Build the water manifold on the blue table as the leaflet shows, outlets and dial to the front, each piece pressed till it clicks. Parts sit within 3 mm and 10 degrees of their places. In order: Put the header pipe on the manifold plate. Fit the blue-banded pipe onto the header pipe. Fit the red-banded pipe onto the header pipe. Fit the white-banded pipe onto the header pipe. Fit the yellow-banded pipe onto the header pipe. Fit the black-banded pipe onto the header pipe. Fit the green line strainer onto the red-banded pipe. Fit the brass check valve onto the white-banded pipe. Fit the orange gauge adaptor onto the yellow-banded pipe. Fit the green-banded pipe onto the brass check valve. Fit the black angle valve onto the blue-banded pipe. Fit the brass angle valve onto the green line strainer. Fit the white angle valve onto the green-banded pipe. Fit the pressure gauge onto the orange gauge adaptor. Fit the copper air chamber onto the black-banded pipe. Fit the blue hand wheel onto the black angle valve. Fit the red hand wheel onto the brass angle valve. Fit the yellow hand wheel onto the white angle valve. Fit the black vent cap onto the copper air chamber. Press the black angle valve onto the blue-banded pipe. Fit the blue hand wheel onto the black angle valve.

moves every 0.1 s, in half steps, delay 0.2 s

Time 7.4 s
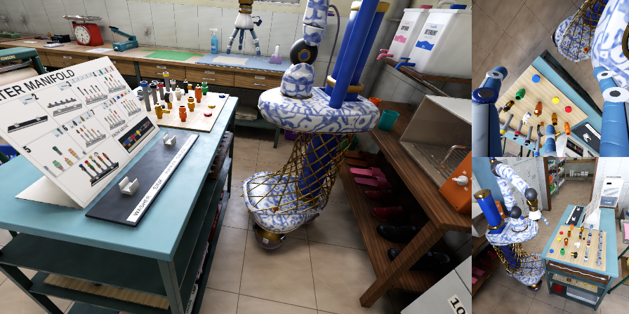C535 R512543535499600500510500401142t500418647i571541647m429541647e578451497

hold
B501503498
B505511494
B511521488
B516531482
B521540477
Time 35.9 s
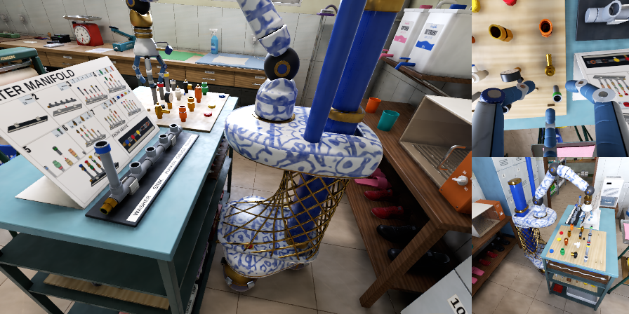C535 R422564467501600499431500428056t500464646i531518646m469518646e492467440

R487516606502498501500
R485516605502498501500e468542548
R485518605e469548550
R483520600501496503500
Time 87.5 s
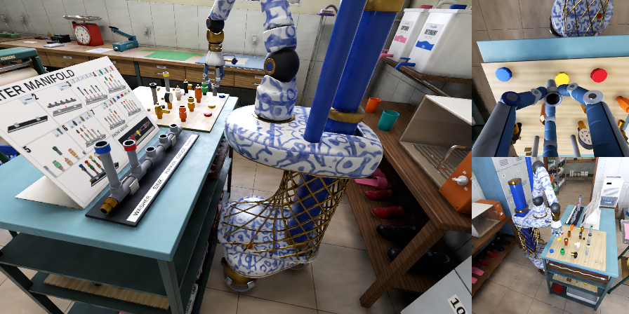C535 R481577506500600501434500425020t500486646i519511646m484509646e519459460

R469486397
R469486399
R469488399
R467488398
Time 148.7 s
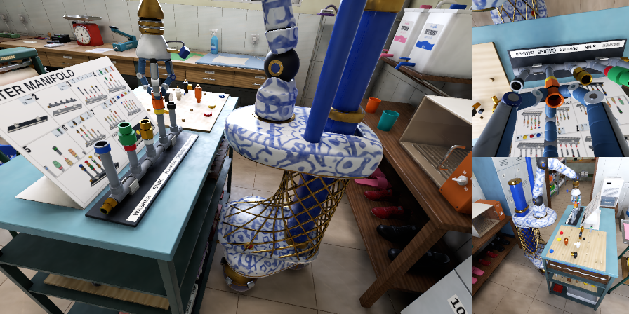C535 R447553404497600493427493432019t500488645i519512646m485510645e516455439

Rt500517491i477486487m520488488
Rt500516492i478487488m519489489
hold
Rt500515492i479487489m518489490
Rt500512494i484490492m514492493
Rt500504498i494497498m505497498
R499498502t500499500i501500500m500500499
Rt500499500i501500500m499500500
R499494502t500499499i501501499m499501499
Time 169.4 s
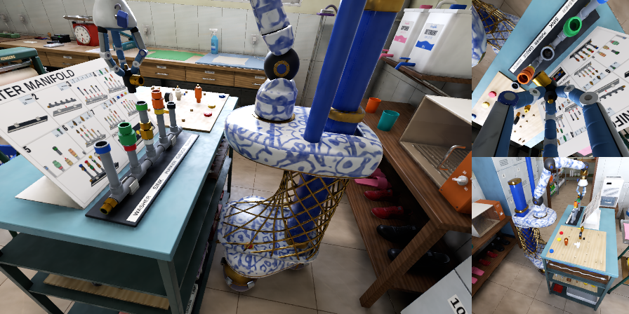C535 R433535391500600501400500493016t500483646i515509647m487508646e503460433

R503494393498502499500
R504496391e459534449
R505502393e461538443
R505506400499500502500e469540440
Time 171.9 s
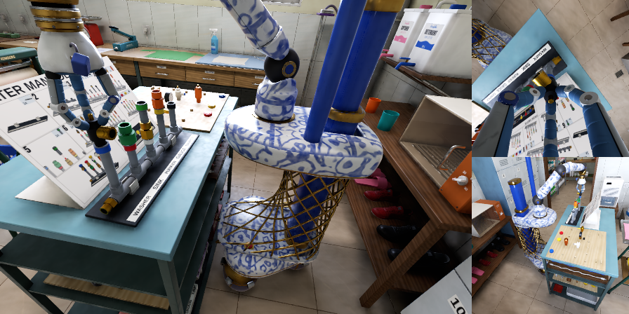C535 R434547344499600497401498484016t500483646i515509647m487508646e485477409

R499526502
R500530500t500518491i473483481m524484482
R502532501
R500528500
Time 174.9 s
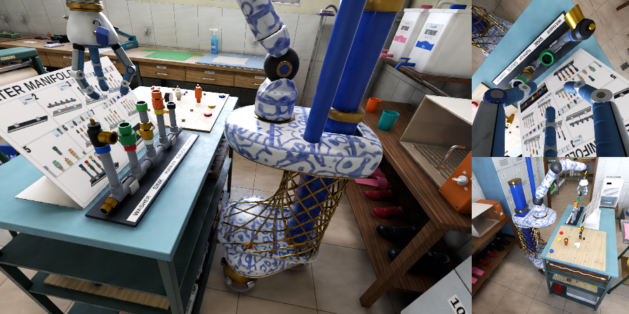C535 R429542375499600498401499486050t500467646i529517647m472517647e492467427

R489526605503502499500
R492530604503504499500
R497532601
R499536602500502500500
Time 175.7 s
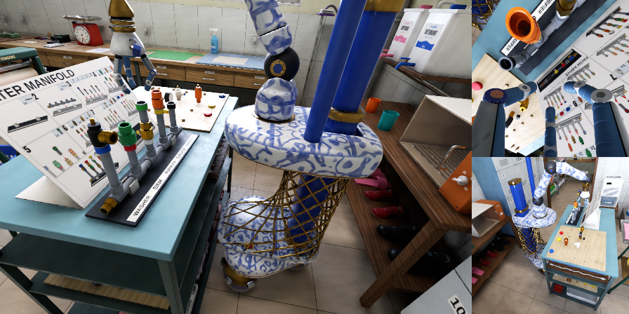C535 R426556420500600498401499489050t500467646i529517647m472517647e499463444

R505544598
R501546596502502501500
R499544589502502501500
R496540580500502500500
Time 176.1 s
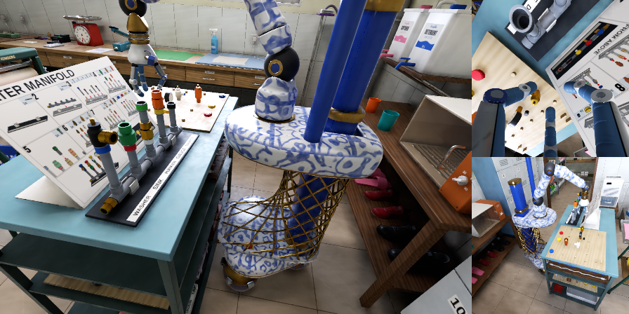C535 R428566442500600499400500491050t500467646i529517647m472517647e499465452

R492538567500502500500
R490530550
R492520533
R494510517
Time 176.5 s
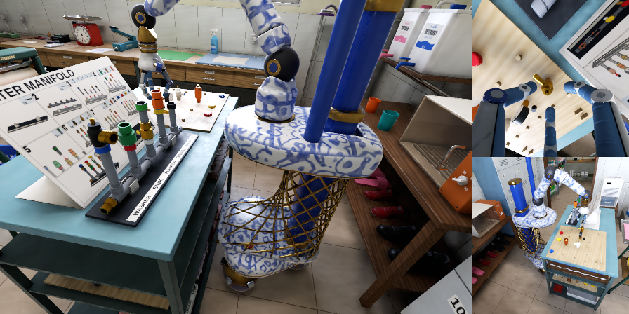C535 R427575459500600499400500493050t500467646i529517647m472517647e496470460

R498504506
hold
hold
hold
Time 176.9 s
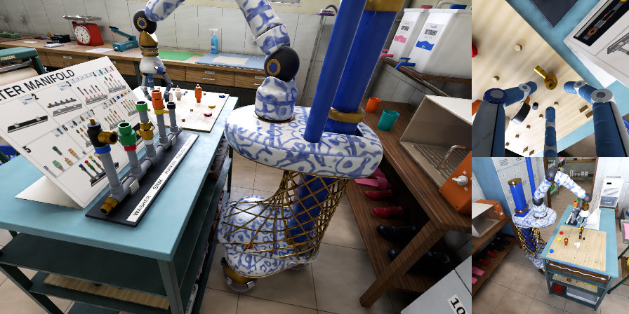C535 R425578464500600500400500493050t500467646i529517647m472517647e494472463

R498518499500498500500t500504500i496497500m504497500
R496534499500494500500
R498540499t500504500i496497500m504497500
R500536500t500504500i496498500m504498500
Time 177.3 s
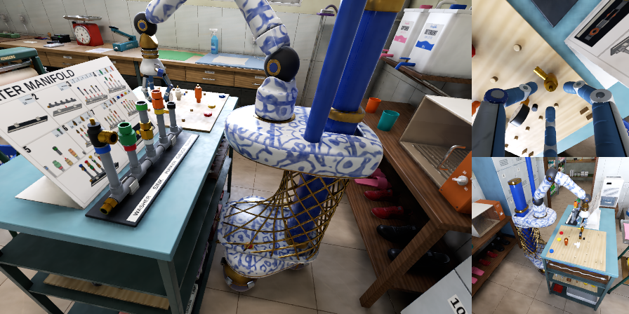C535 R425581464500600500400500492046t500469646i527516647m473515647e493472463

R500526500500498500500t500504500i496498500m504498500
R500518500t500504500i496498500m504498500
Rt500504500i496498500m504498500
R500502500t500504501i496498500m504498500
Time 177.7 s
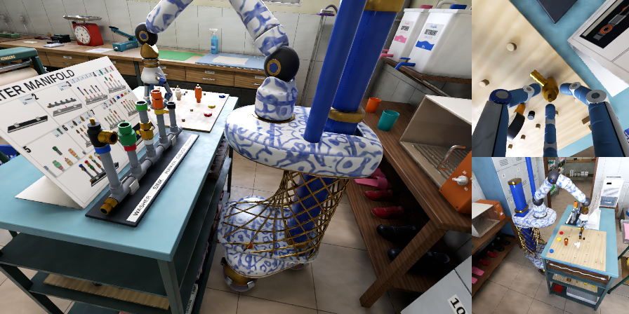C535 R425588464500600500401500489035t500474646i522513647m478513647e490476464

Rt500504501i496497500m504498500
Rt500504500i496497500m504497500
Rt500506500i496497500m504497500
Rt500506500i495498500m505497500
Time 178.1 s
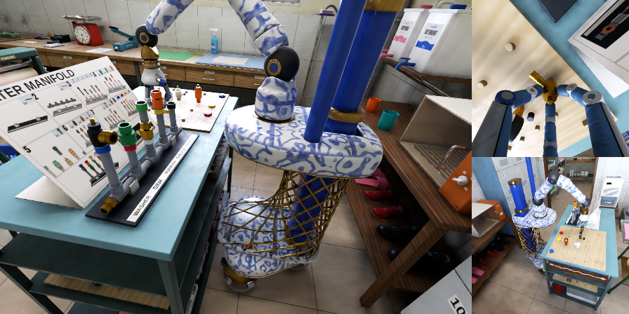C535 R425588464500600500401500489025t500479647i518510647m482510647e489476464

Rt500501500i499500500m501500500
Rt500505497i492495496m508496496
hold
Rt500507497i491494496m509495496
R500494500t500508497i491495496m509495496
R501472496i490494495m510494495
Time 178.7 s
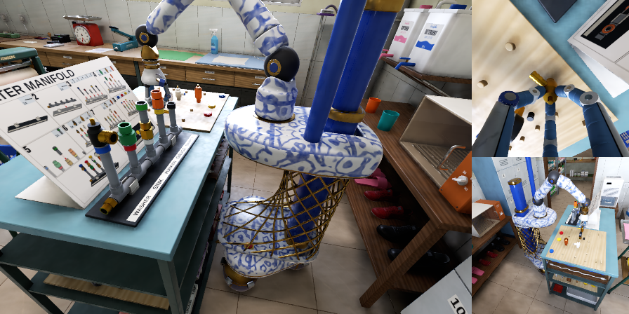C535 R425588464500600500401500489018t500482647i515509647m485508647e489476464

R502446490t500509496i488494494m511493494
R504428465t500510496i487493494m512493494
R507422439500502500500i486492493m513492493e531464467
R508428420t500511495i485491492m515492492e528466463
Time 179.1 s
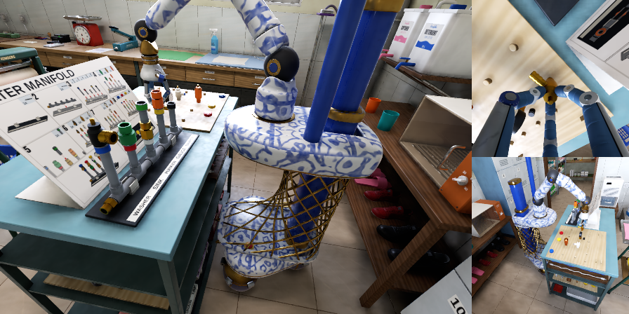C535 R425583463500600500401500489017t500483647i515508647m486508647e492473463

R508436414t500512495i485491491m516491491
R504442408t500513494i483490490m517490490
R499448404500502500500m518490490
R498450401t500514493i481489489m519489489
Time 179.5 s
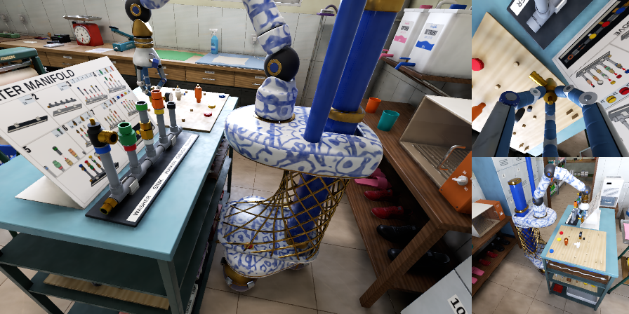C535 R427567447500600500400500490017t500484647i514508647m485508647e498466454

R498450401t500515493i480488488m520489488
R495450402t500515492i479488487m521488487
R497452403498502499500t500516492i478487486m522487486
R500454400t500517491i477487485m523487485
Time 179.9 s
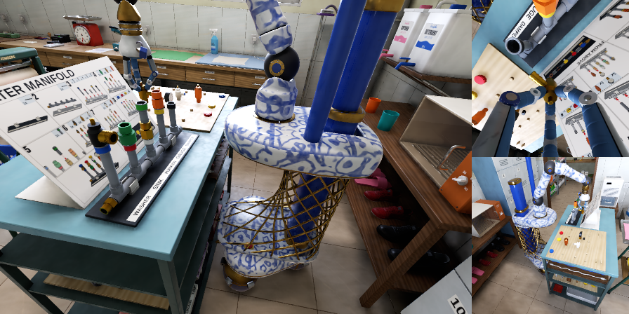C535 R426556426499600501400500491017t500484646i514508647m485508647e500463445

R504454401i476486484m524486484
R510456402500502500500t500518491i475486483m525486483
R519458402t500519490i474485482m526485482
R524460400i473485481m527485481e492506469
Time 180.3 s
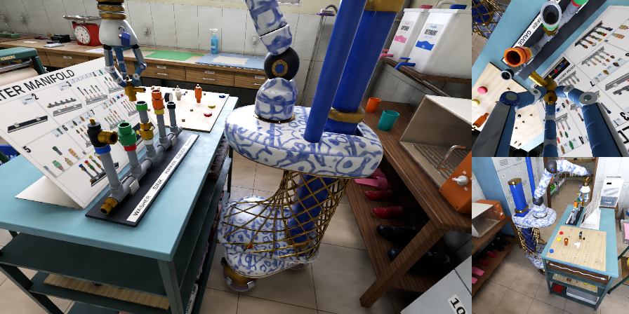C535 R426545404500600500400500492016t500484646i514508647m485508647e498463437

R528464400t500520489i472484480m528484480
R530474407
R533482410500502500500
R530496424
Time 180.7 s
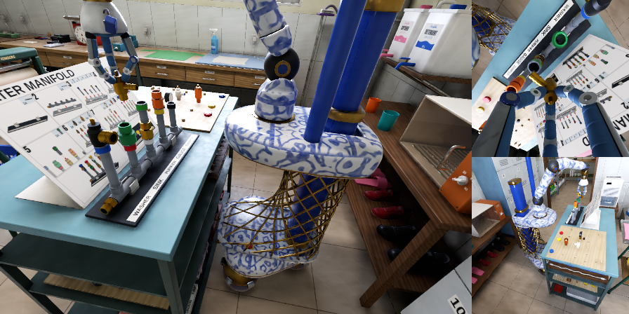C535 R431537382500600500400500493016t500484646i514508647m485508647e497464430

R523508438
R513520464498500499500
R505524485
R501514496
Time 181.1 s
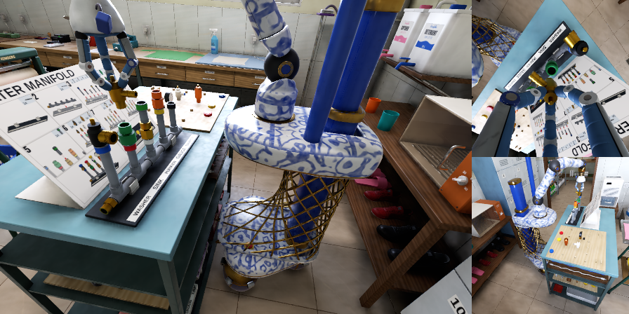C535 R438536365500600501400500494016t500485646i514508647m485508647e495465422

R502504501
hold
hold
hold
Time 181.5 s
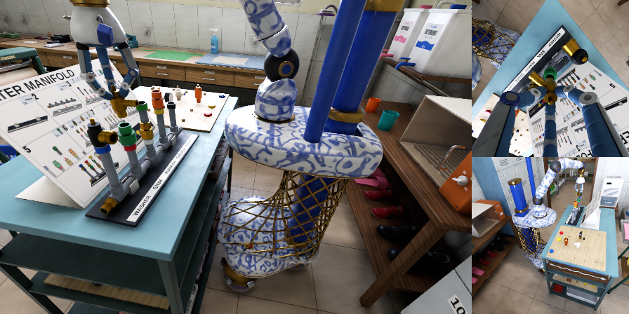C535 R438539363500600500400500494016t500485646i514508647m485508647e494466421

R502508501500500506500
R502518501498500510500
R504522501
R502522501m529485479
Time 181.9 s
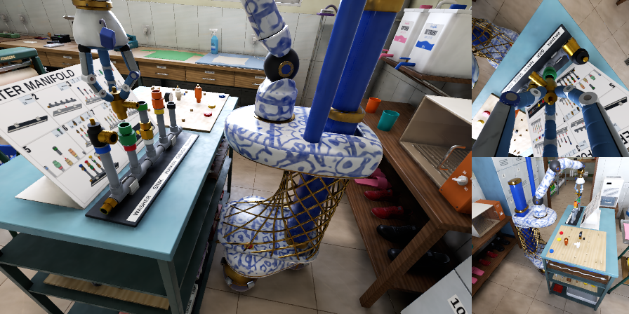C535 R438541363497600500400497494016t500485646i514508647m485508647e495465421

R500520500
R500516500
R500510500
Rt500519490i471485479
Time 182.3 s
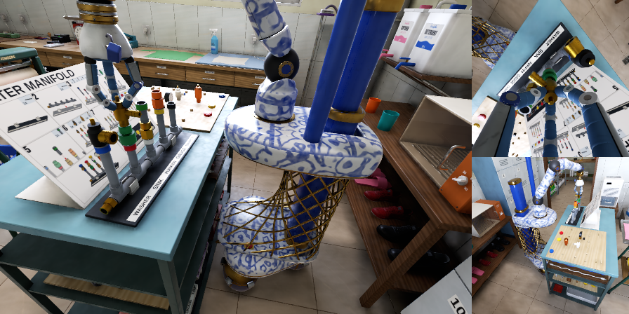C535 R439546363496600499400496494016t500485646i514508647m486509647e496465422

R502498501
hold
hold
hold
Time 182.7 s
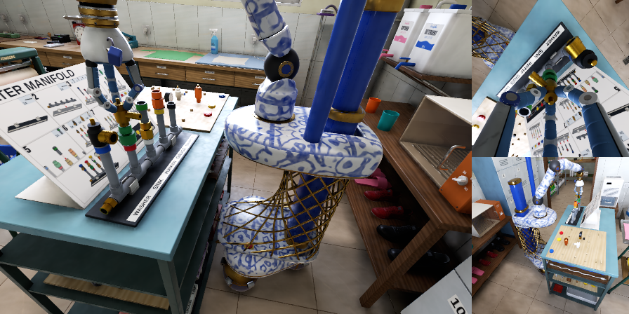C535 R439546363496600499400496494016t500485646i514509647m486509647e495465422

R500508500
R500516500
R500520500
R502520501
R500526500
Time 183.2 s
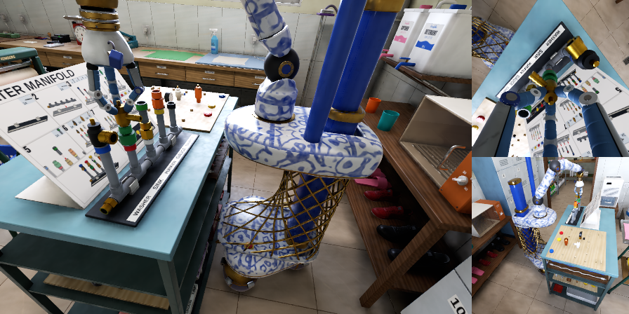C535 R439548363496600499400496494016t500485646i514509647m486509647e495466422

R500528500t500520489i473484481m527484481
R500528500
hold
hold
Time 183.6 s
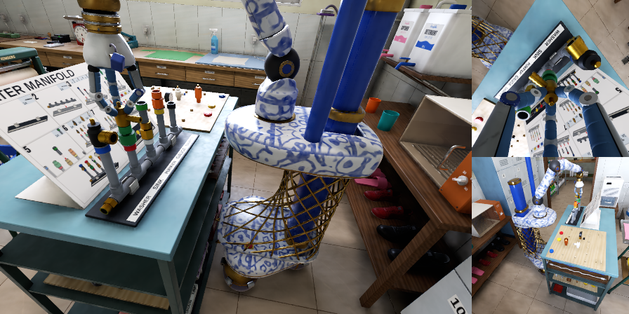C535 R439549363494600499400494494016t500486645i514509647m485509647e495465421

R499516502
R499506502
R500500500
R500494500
hold
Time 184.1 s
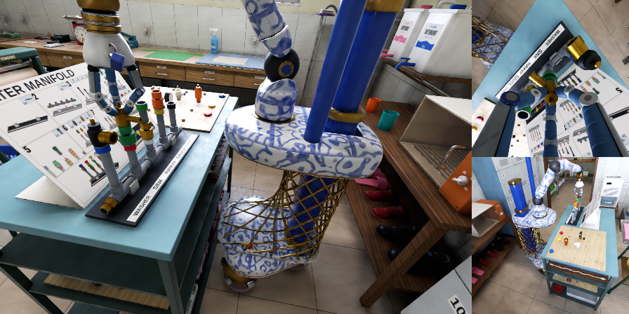C535 R439549363495600499400495494016t500485645i514509647m485509647e495465421

R500494500
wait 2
R500496500t500511495i485491492m515491492
R500498500t500501500i499500500m501500500
R500496500t500499500i501501500m499501500
R499492502t500499500i502501500m498501500
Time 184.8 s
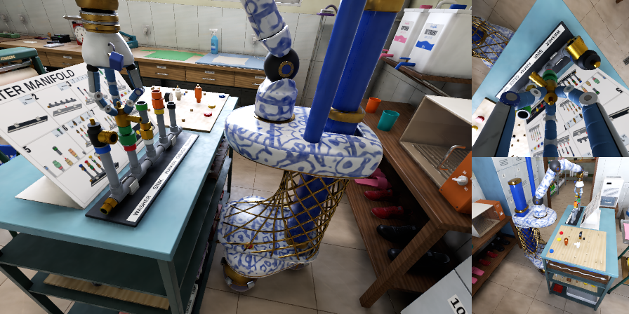C535 R439548363496600499400496494017t500485646i514509647m485509647e495466421

R501472504t500498499i502501499m498501499
R500452511t500498499i502501499
R497452537t500491500i507504500m493504500
R492466569t500486501i511506500m489506500
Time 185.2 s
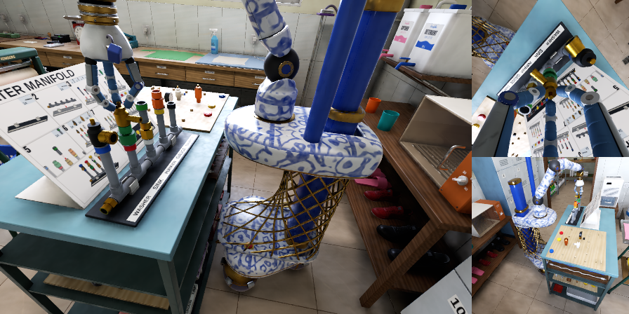C535 R439544364495600499400495494022t500482646i516510647m483510647e496465422

R492486593i511505500m490505500
R495502602501498498500t500493500i507503500e531482543
R496512605e530484541
R495518607
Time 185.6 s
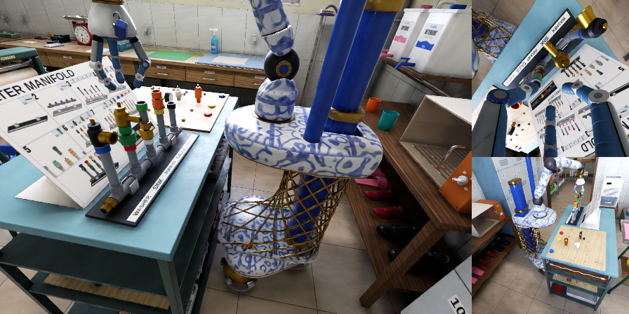C535 R437538380495600499400495494046t500469647i527516647m473516647e502461428

R496520605
R496522605
R498526606501500498500
R498528604
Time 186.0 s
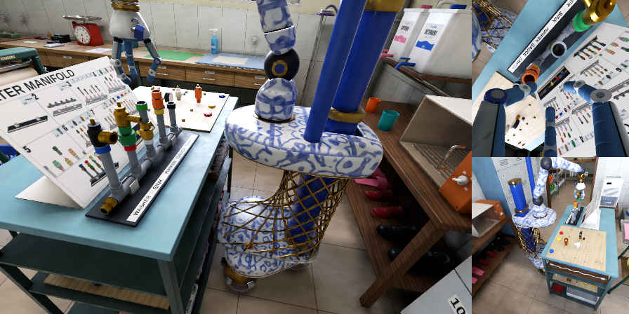C535 R436542403496600499400496493049t500467646i528516647m472516647e509457435

R497528601503500499500
R497528601503498499500
R499530602
R499532602501500498500
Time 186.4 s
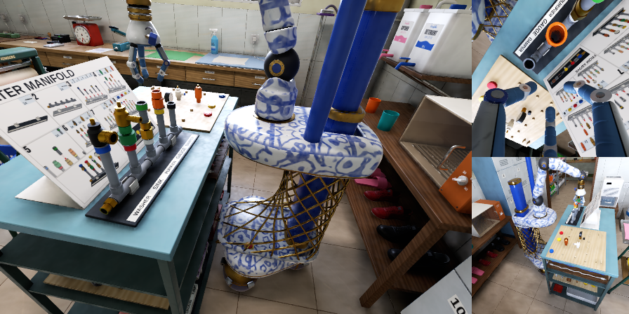C535 R436548425497600499400497493049t500467646i528516647m472516647e512457440

R498532599
R497532601
R499530602e488514545
R498530604503498499500
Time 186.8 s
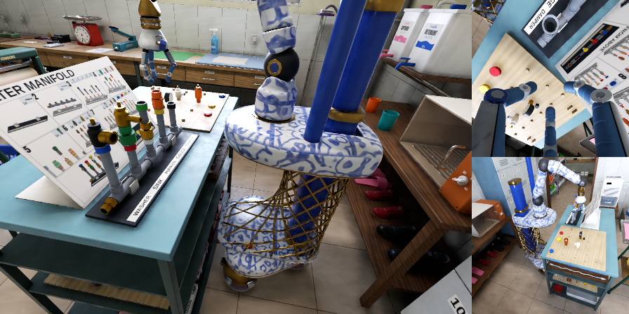C535 R435555448498600499400498492049t500467646i528516647m472516647e511458447

R497532601
R497532601
R499530602500500500500
R499532602
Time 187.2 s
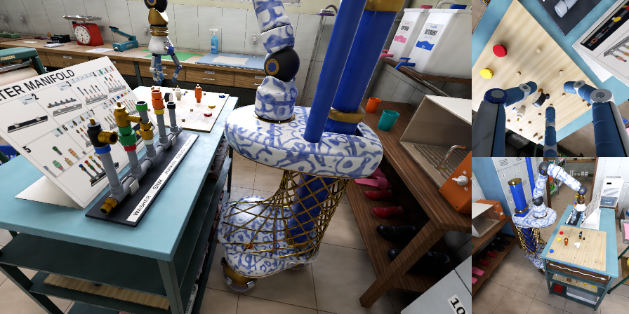C535 R435563470499600500400499491049t500467646i528516647m472516647e507462457

R497532601
R498530599
R500530600503500499500
R498530597
